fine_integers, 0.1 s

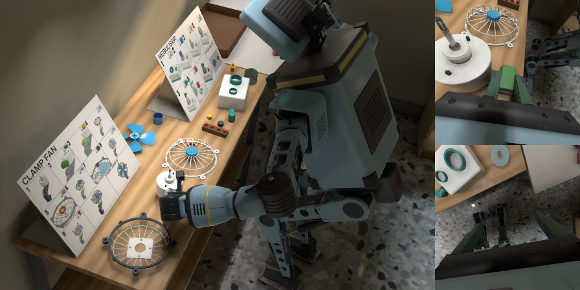R 292 -220 226, 0 0 -100, 0 -100 0, 110. L 283 510 47, 16 -77 -62, -98 -20 -1, 27. Base. Camera -255 1461 1303, 32 -66 -68, -86 -50 8
29163,-22021,22574,-31415,-1,-6,11000,28317,51004,4672,18680,-15359,9147,2689,0,0,0

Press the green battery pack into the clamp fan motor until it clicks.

29147,-22058,22546,-31413,-1,-3,11000,28245,50885,4674,18626,-15423,9101,4189,-2,0,0
